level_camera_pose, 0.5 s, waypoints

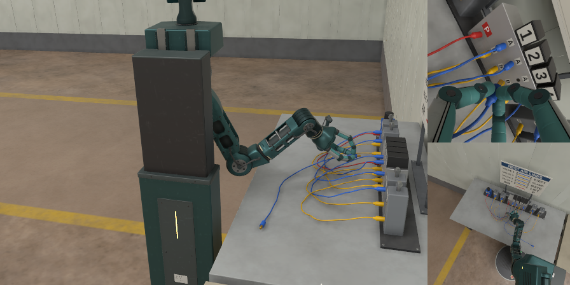R 467 742 1543, 85 52 -9, 17 -43 -89, 6, tips 0 -15 151, 4 2 147, -13 7 151. Base. Camera 874, -1 40 91, 100 4 0
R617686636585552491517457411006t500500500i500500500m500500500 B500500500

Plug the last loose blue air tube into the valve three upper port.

R628690624581551471495457410000t500513494i495496497m516487489
